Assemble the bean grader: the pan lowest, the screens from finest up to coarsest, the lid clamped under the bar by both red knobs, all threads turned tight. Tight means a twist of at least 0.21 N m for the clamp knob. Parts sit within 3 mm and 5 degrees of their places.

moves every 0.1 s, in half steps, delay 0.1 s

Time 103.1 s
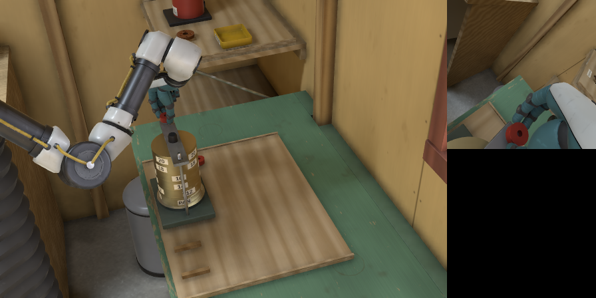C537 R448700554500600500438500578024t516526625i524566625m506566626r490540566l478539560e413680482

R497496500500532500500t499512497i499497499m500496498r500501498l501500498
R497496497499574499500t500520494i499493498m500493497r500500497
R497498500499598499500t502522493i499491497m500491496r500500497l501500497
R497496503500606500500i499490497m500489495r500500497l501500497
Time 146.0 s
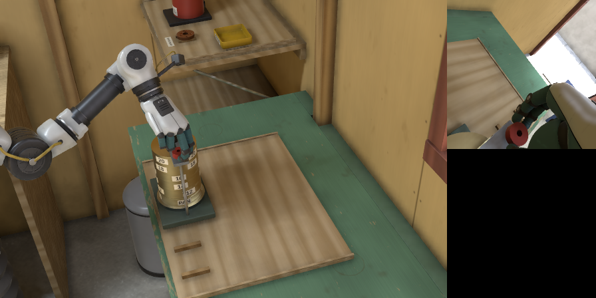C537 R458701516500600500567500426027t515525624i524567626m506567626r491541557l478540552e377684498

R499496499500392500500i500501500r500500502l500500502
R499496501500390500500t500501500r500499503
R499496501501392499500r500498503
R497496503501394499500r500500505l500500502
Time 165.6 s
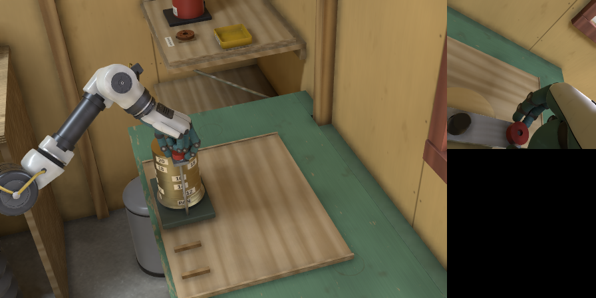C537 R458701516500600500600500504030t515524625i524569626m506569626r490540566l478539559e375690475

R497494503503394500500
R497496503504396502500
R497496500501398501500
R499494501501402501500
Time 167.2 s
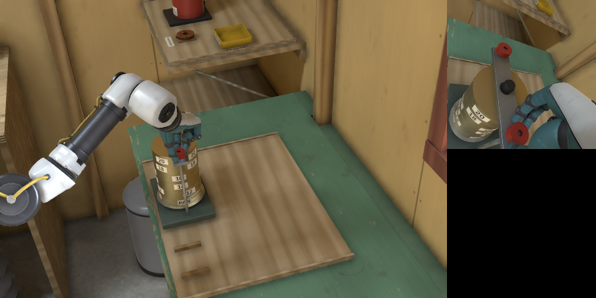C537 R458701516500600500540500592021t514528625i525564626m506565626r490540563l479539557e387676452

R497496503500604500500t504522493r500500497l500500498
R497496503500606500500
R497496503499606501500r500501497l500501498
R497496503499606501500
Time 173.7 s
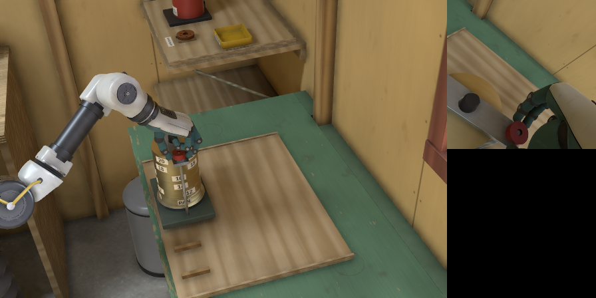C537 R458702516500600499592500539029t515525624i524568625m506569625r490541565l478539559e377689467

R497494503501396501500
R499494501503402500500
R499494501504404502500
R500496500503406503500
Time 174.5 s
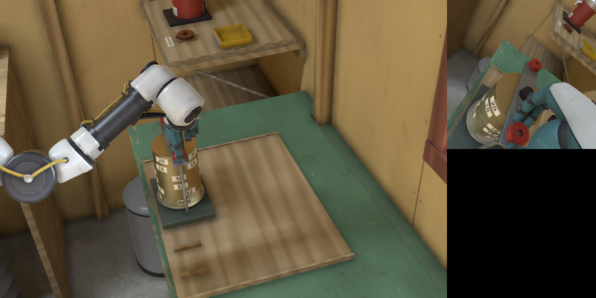C537 R459702516500600500475500597025t516527625i524567625m506567625r490541566l478540559e395670463

R494496500500528500500t499503499i499500500
R497496497499564499500t500513497i499498499m500496499r500500498l500500499
R496496498499584499500t502520494i499495498m500493497r500500497l501500497
R496496501500592500500t503514496
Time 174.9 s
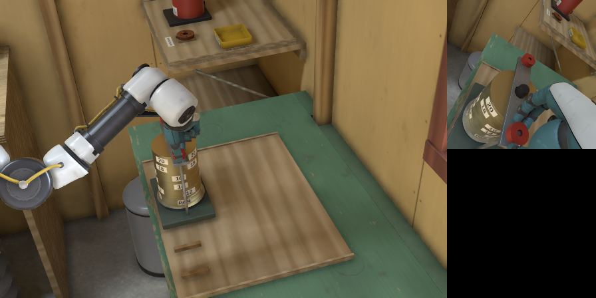C537 R458702516500600499502501600023t514528624i523567625m506566625r490541565l478540558e393672460

R497496503501596499500t503514496i499492498m500492497r499500497
R497496503501598499500t503516496i499491498m500490497r499500497l500500498
R497496503500600500500t503518495i499491498l500500498
R497496503500604500500t503519494i499490497m499490496r500500497l500501498
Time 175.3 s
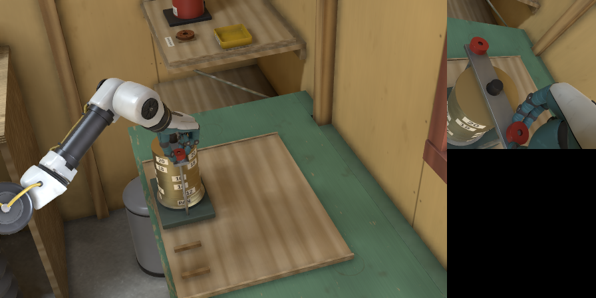C537 R458702516500600500568500574022t514529624i524566625m506566625r490541561l479540555e384679452

R499496501499606499500t504519494l500501498
R499496501497606500500r500501497l500501498
R499496501499608501500l500501498
R499496501499608501500
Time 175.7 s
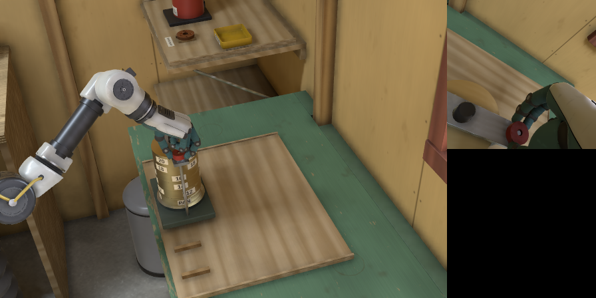C537 R458702516500600501600500503022t514529624i524565625m506566625r490541558l478541553e375690472

R497496500497612500500t505519494i498492498r500501498l500501498
R497496500497610500500t504515496i498494498m500493497r500501499l500500499
R497496500497586500500t501505499i499498499m500498499l500500501
R496496498499562501500t500499500i500501500m500501500r500499501
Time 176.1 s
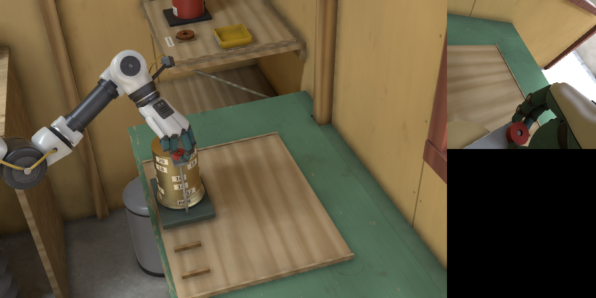C537 R458702516500600501572500431022t513528624i524566625m506566625r490542556l478542551e375686495

R496494498499534501500t501498500i501502500m500502500
R497496500500510500500
Ri500501500
R497496500500500500500
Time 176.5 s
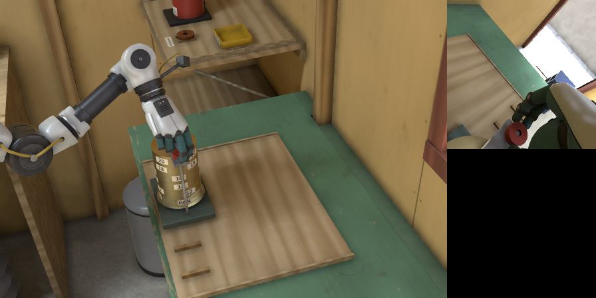C537 R458702516500600500555500417027t513525624i525567625m506568625r490541557l478542552e378682501

R499496501500496500500t501501500
R499496501500480500500t502501500
R497498500500458500500
R496498498500432500500
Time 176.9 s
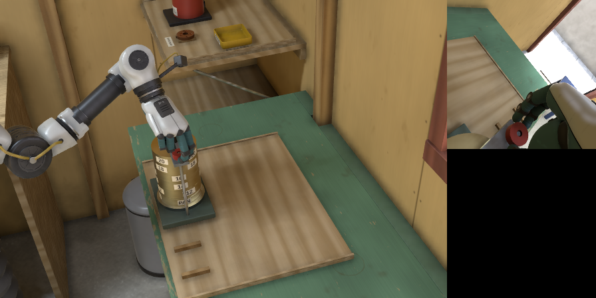C537 R459702516500600500564500423027t514525624i524568625m506568625r490541557l478542552e378683500

R496496498500414500500
R497494500500406500500
R496496501500404500500t499500500
R497496500501402499500
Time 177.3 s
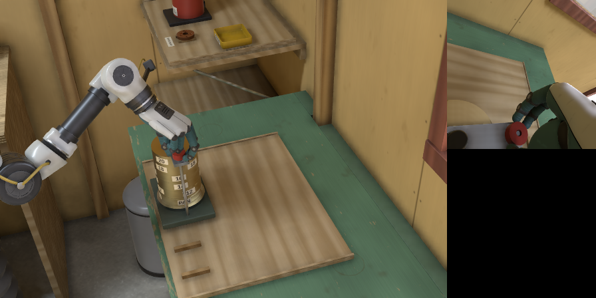C537 R458702516499600499598500478027t515525624i524568625m506568625r490541557l478542552e374690486

R499496501503408500500t500505500i499496500m501496500r500499509l501497507
R497496503501424501500
R496496501500446500500t501500500m500496500
R496496501501472499500t500506498i499498499m500499499r500501502
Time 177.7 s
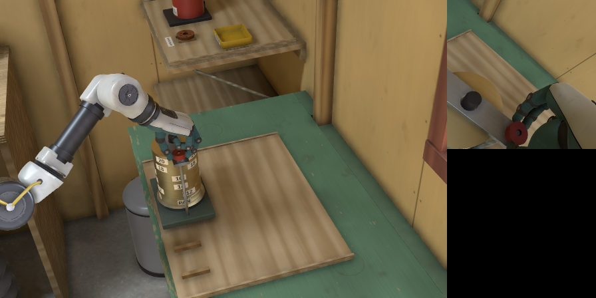C537 R459702516500600499592500539024t515527625i524567625m507566625r490540565l479539559e377688465

R496496504503494500500t501517495i499492498m499494497r500501498l500501498
R496496504501518501500t502527491i498487496m500490495r500500497l501500497
R497496503500542500500t502527490i498486496m500488495r500500497l501501497
R499496501500568500500t503527490m500487495r500500497l501501497
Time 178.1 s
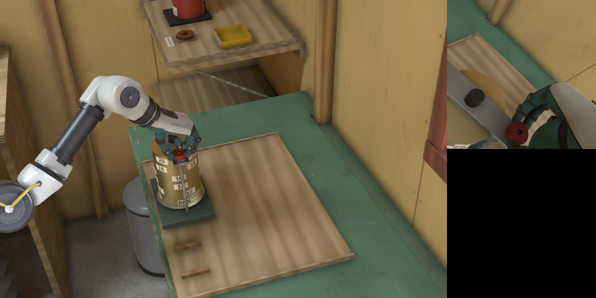C537 R458702516500600500593500537021t514529624i524566625m506565624r490540564l479539557e378687462

R499496501500588500500t505526491i498486496r500500497
R499496499500596500500t509526491r500500497l500500498
R499496499497596500500t511527490i498488496r500500497l500500498
R497496497497596500500
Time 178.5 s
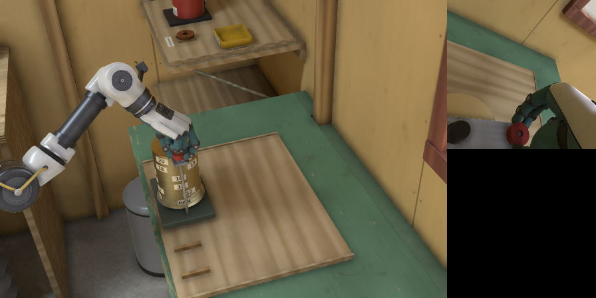C537 R458702516500600501597501474020t508530623i524564625m507565625r490540560l479540554e374690481

R497496500500592500500t514527490r500501497l500501498
R497496500500576500500
R497494500497554500500t512520494i498491497m499491496
R497494500499534499500t505507499i499497499m500497499r500500501l500500501
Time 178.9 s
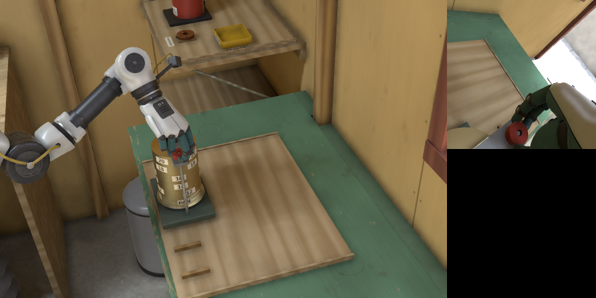C537 R458702516500600500561500421019t506531623i525564625m507564624r490541557l479541552e377683499

R499494501500516500500t501498500i500501500m500501500l500499501
Rt501496500i500503500m500505501r500499501
R500496503t502496500i500503500
Rm500503500
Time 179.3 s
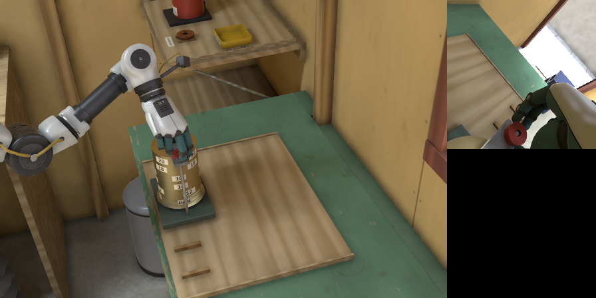C537 R458701516500600500555500417024t506527623i525567625m506567625r490541558l478540553e378682501

R497498500500500500500t501499500i499500500m501500500
R497492500t503495501i500503500m500503500r500500503l500500502
R496476501t505496501i500503500r500500504
R496460504500498500500t506496501i500503500m499503500r500499503l501499505
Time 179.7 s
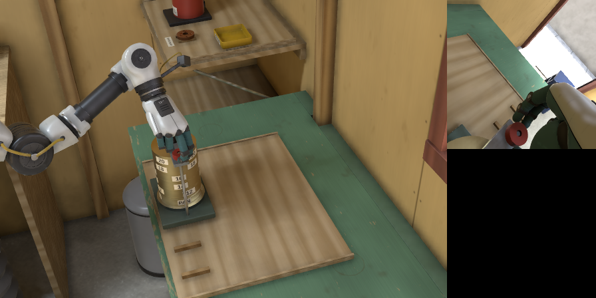C537 R458701516500600500555500417030t509524624i524569625m507569625r490540560l478540554e378682501

R490464522500486500500r500500502
R485474543501474499500t503499500i499501500m500501500r500500502l501500504
R482486554500468500500r500500502l500500502
R481494560500464500500r500500502
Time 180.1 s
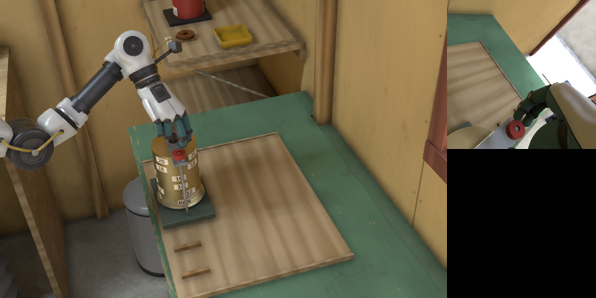C537 R457695522500600500566500425035t514521624i524571625m506572625r491540563l479539559e378681504

R481496560500464500500r500500502
R481496560500464500500
R481496560501464499500
R481498560501464499500
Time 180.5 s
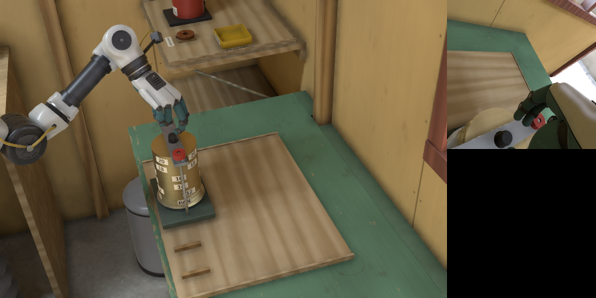C537 R453694536500600500584500446035t515521624i523572625m506572625r491540566l479539559e372682510

R481496560500464500500
R480498558500464500500i500501500
R482504554501468499500t501505500i500498500m500498500
R485514546501474499500t501500500i500501500m500501500
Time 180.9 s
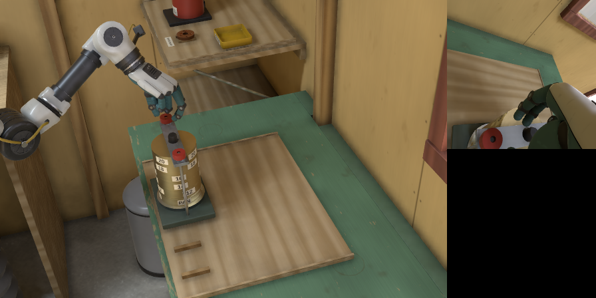C537 R449695549500600500595500470035t515521624i523572625m506572625r491540566l479539559e366682516

R490528528500484500500t501507499i500497500m500497499r499501499l500500499
R494534508500494500500t500499500i500500501m500500501r499500500l500500501
R497520500r500500501
R497504500m500501501l500500501
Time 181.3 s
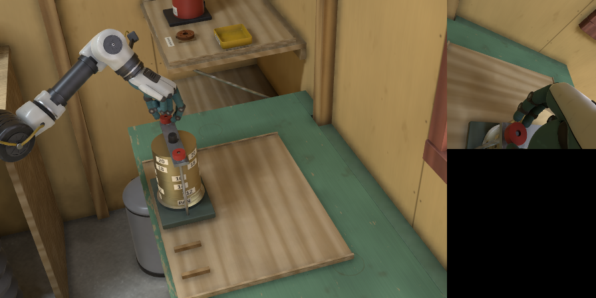C537 R448701554500600500598500480030t516525624i523571626m506570625r490540565l479539559e363684517

hold
Ri500500499
hold
hold
R497496500500478500500t500502500i500498500m500498499
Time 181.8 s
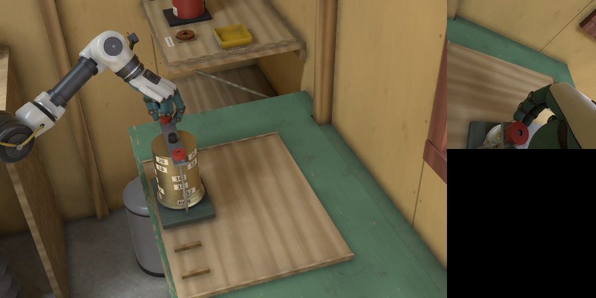C537 R448701554500600500598500480033t515523624i523571625m506571626r490540566l478539560e363684516

R499496499500454500500t500510498i500495499m500494498r500501498l501500498
R497496497500428500500t500504500i500499500m500497499r500500499l500500499
R497496500500408500500t501511497i499496499m500494498r500500498l500501498
R497494500500400500500t500511498i499496500m500495499r500500497l501500497
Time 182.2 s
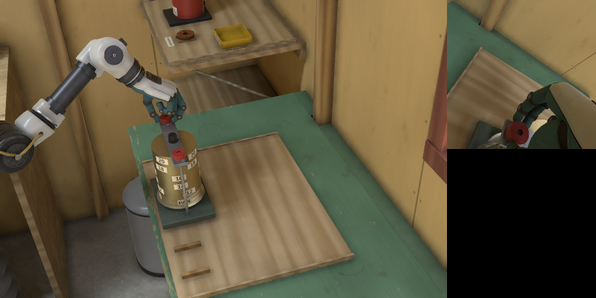C537 R448702554500600499598500522026t516527624i523568625m506568624r490540565l479539559e363687511

R497496500500400500500t499506499i500498500m500497500l501501497
R499496501503400500500t497505499i500498500m500497500r500500497
R499496501503398500500t497503500i500499500m500498500r500500497l500500498
R499494501501398501500t497501500i501500500m500499500l500500498
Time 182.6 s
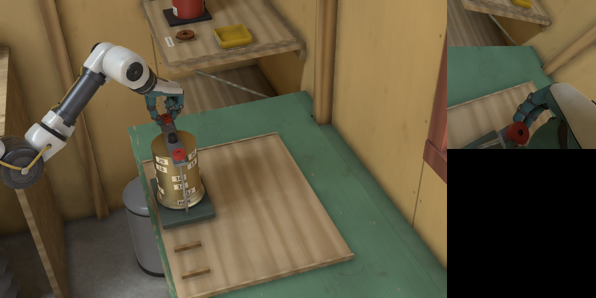C537 R448702553500600499556500583024t517528624i523567625m506566625r490540562l479540556e373687497

R497496503501398501500t497500500i500501500r499501498
R496496501501398501500t497500500m501500500r499501500
R497494500501402501500t498503499r500501501l500500501
R497494500501420501500t500512497i500495499m500495498
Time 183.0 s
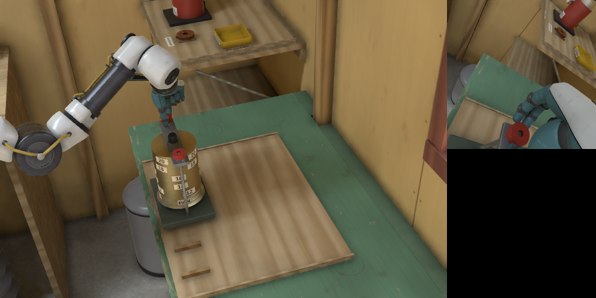C537 R448702554500600499483501599026t515526624i523568625m506567625r490541560l479540554e386677494

R496494501501442499500t502522493i499490498m499490496r500501500l500501500
R496494501501468499500t502526491i499489497m499488495r500501498l500501498
R496494501500494500500
R496494501500522500500t500527490i499488496m500488495r500501497l500501498
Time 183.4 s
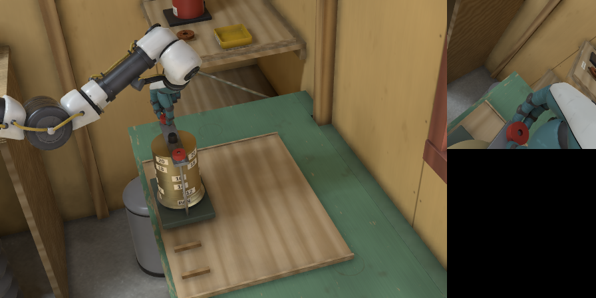C537 R448702553500600500449500586022t517529624i523566625m506565624r490542559l478541554e393666501

R496494501499548499500l500501498
R496494501499578499500i498489497r499501498
R496496501499598499500t501519494i498493498m500491497r499501498
R497496503501606499500
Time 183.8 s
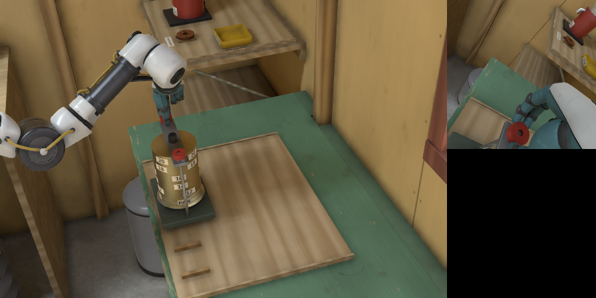C537 R448702553500600499491501600022t514529624i524565625m506566625r490543557l478542551e388675495

R497496503501608499500t503519494r500500499
R499496501500608500500t504522493m499489496
R499496501500610500500t505525491i498491497m499487495
R500496500499610499500t506527490i498489497m499485494
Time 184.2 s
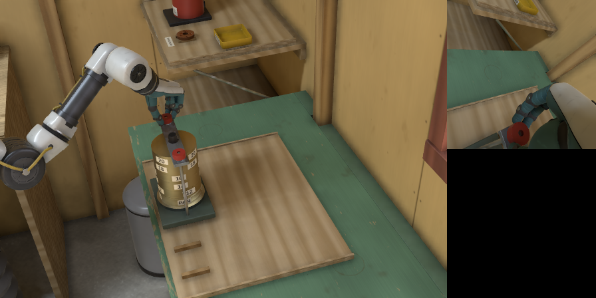C537 R448702554499600501566500575022t513528624i524565625m506566625r490543556l478542551e374687496

R500496500497612500500
R499496499497610500500m499486494
R499496499497610500500
R499496499497610500500
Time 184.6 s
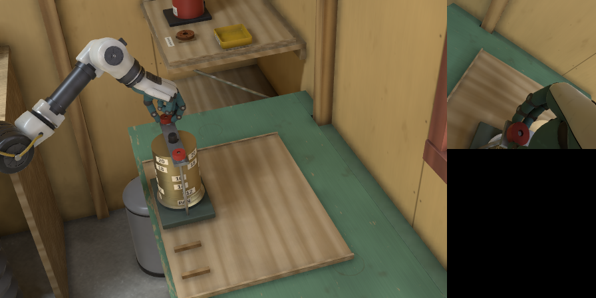C537 R448702554500600501600500502022t514529624i524565625m506566625r490543556l478542551e363687511

R497496497497610500500
R497494497497606500500
R497494497500602500500
R494494497500586500500
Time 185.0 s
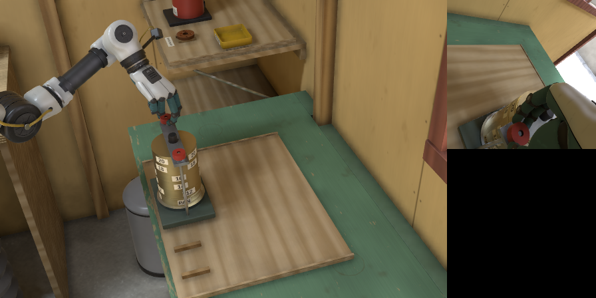C537 R448702554500600500571500429022t514529624i524565625m506566625r490543556l478542551e367676523

R494494497500566500500t504523492i498491497m500488495
R494494497500542500500t502510497i499496499m500495498
R494494497500520500500t500499500i500501500m500501500
Rt501498500i500503500m499503500
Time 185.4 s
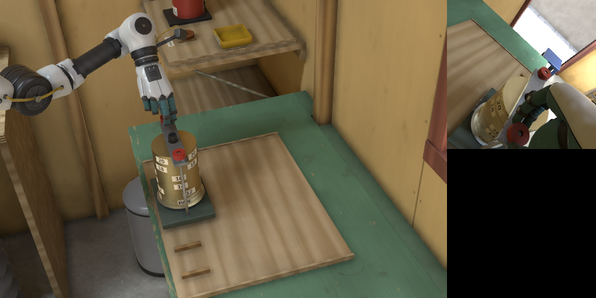C537 R448702554500600500535500406023t514527624i524565625m506566625r490543556l478542551e374662529

Rt501499500
hold
Ri500499500m500499500
Ri500499500m500499500
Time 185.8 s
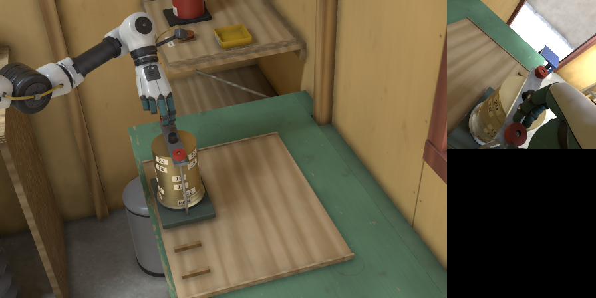C537 R448701554500600500534500406028t515525624i524568625m505569625r490543556l478542551e375661529

R497498500500484500500
R497496500500462500500
R494498500500436500500
R494498500500414500500
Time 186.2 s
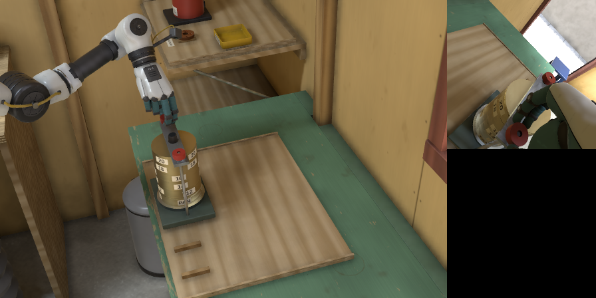C537 R448701554500600500552500414027t515525624i524567625m505568625r490543556l478542551e373665528

R494498500500404500500
R497496500500402500500t500501500m501498500r500498505l501498504
R497496500501416499500t500504500i500501500m501496500r500497510l501497509
R497496500501436499500m501496500
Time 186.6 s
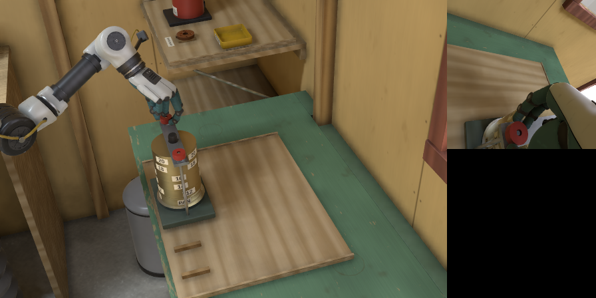C537 R448701553499600500595501468026t515526624i524567625m506567625r490542559l478540553e364681519

R496496501499460499500t500501500m501500500
Rt501511497i499495499m500495498r500501500l500501500
R497496503500512500500t502520494i499490498m499491496r500500497l501500497
R497498503500536500500l501500497
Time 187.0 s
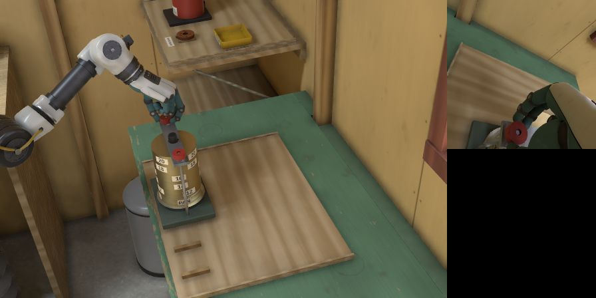C537 R448701553500600500600500491024t515528624i523567625m506566625r490541565l478539559e362685514

R499496501500562500500t503521493i499490497m500489495r500500497l501501497
R499496501500586500500t505524492i498489497m500489496r500500497l501501497
R497496500500596500500t506525491m500487495
R497496500500600500500t508525491r500500497l500500498
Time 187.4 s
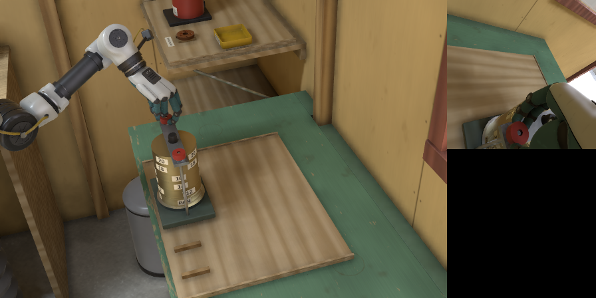C537 R448702554500600500582500443021t511529623i524565625m506566625r490540561l479540555e365679521

R496496498500586500500t509525491l500500498
R494496497500566500500t510522493i498491497m499487495
R493496495500540500500t507510498i499496499m499494498
R496494498500520500500t502499500i500501500m500501500r500500501l500500501
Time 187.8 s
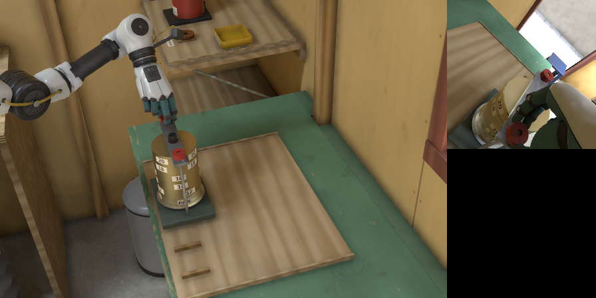C537 R448702554500600500539500408019t507530623i524565625m507565625r490540559l479540553e373664528

R499494501500508500500t502497500i500502500m500504500
R500496500t502497500i500502500m500504500
hold
hold
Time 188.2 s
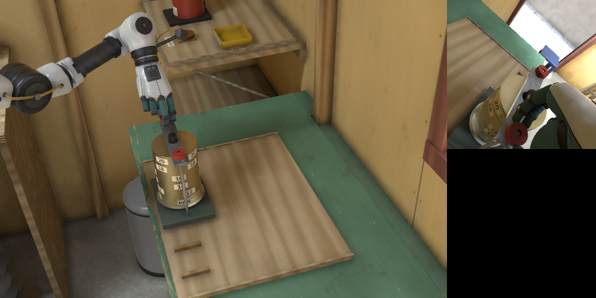C537 R448701554500600500534500406026t508527623i524567625m506568625r490540560l478540554e375661529

R496478501t502498500i500502500m500502500
R499460501t504492501i500506500m500506500r500500502l501500502
R511446503500492500500t506488501i499509500m500509500r500500504l501499504
R525442507500482500500t504491501r500500504
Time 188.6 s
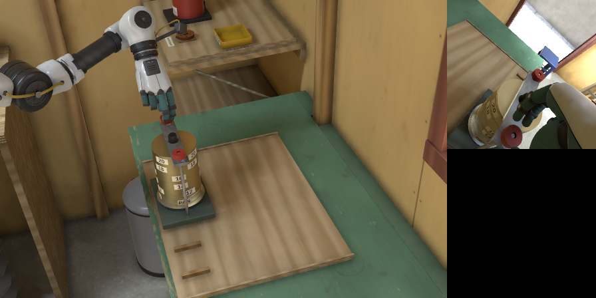C537 R448696554500600500534500406035t511522623i524571625m506572625r490540561l479540555e375660530

R539446511500474500500t503496500r500501503
R547456514500470500500t501500500r500500502l500500502
R547462514500470500500i500501500r500500502
R543466512501472499500
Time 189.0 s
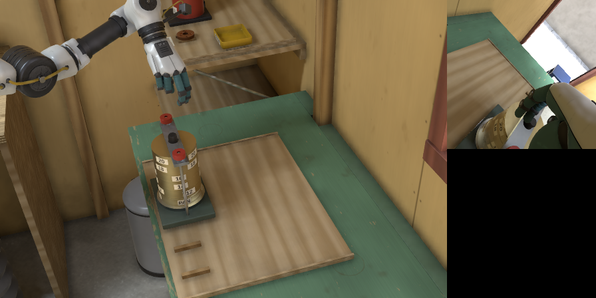C537 R459685557499600500555500416047t515516624i523577625m506578625r490540565l479539559e381649531

R529472509501480499500
R517480507499488499500
R506490503499494499500
R500494500501498499500
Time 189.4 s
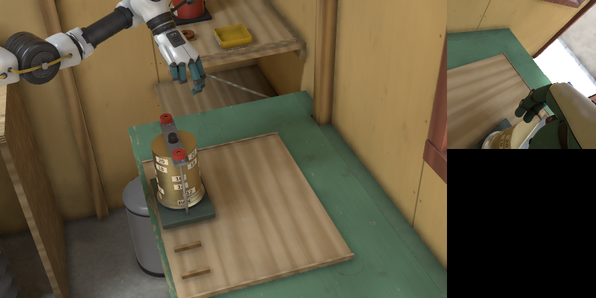C537 R465682558500600499563500423047t515516624i524578625m506578625r490540566l479539559e383644531

hold
hold
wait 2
R494496500
hold
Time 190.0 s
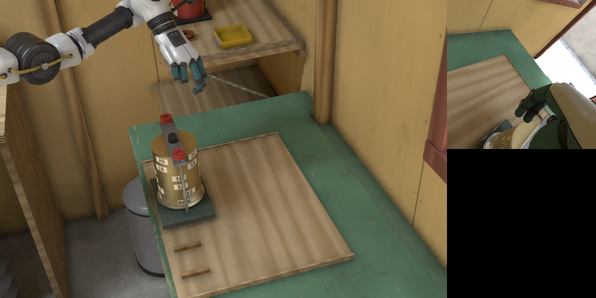C537 R465681558500600500564500423047t515516624i524578625m506578625r490540566l479539559e383644531

hold
R496496498
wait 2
R495498491500492500500t500505500i500496500m500496500
R494500481500484500500
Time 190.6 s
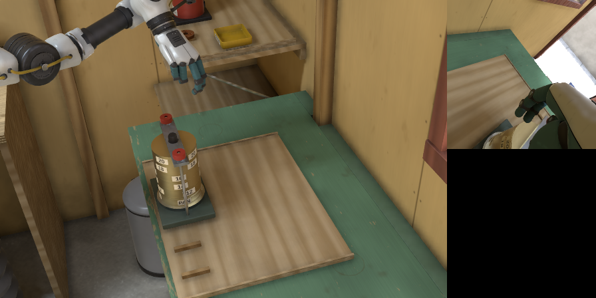C537 R465681558500600500564500423047t515516624i524578625m506578625r490540566l479539559e383644531

R492504470500476500500i500496500m500496500
R491504463500470500500i500500501m500499500
R488506460500466500500t501510498i500496499m500496499r500500498l500500499
R488508457500464500500t501503500i500498500m500498500r499500500l501500500
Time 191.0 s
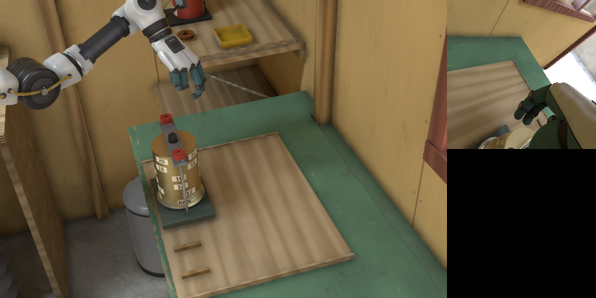C537 R464683552500600500576501435038t515521624i524574625m506574625r490540566l479539559e381659526

R490508456499464499500t501512498i499493499m500494499r500500498l500500498
R491506457499464499500t500500501i500499500m500499500r500500501l500500501
R489506458500466500500t499495501i500502500m500501501
R489506458500466500500
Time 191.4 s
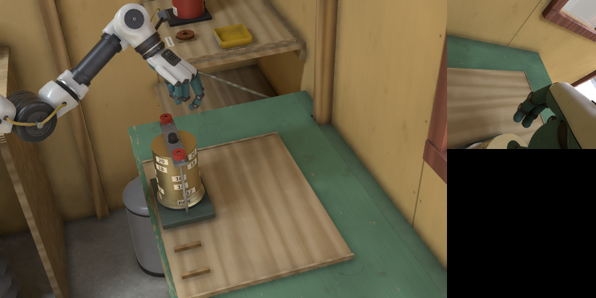C537 R462685543500600500591500458024t516530623i523569625m506569624r490540564l479539558e378673516

R491506457500464500500m500502501
R491506457500464500500
R489506458500466500500
R489506458500464500500
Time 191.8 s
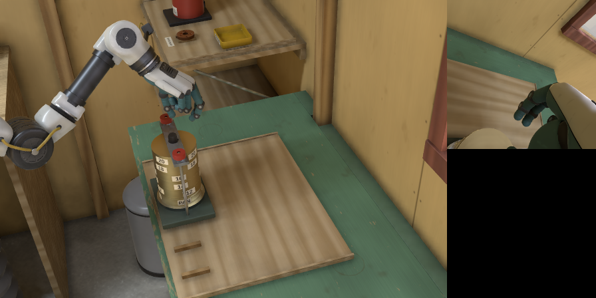C537 R461687533500600500599500484035t514522624i523572625m506572625r490540566l478539560e378681503

R491506457500464500500
R491506457500464500500
R491506457500464500500
R489510458500466500500t501501500i500502501
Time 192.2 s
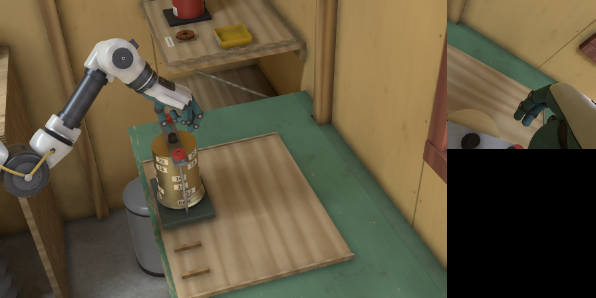C537 R460690524500600500599500511035t514522624i523572625m506572625r490540566l478539560e379686485

R489524467501472501500t501505499i500499500m500498499l500500499
R493540477501480501500t500501500i500498500m500499500l501500500
R496544490t500503500i500498500m500498500l500500499
R496538498500498500500t500498500m500500501l501500500
